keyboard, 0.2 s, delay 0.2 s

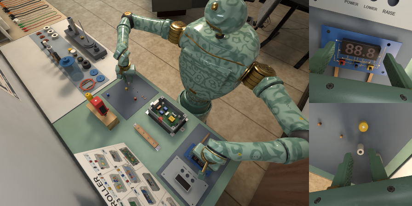R -168 708 586, 0 100 0, -100 0 -1, 28. L 219 711 101, 0 100 -1, -71 1 70, 86. Base. Camera 1616, 0 86 51, 100 0 0

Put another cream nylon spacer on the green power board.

R> f7
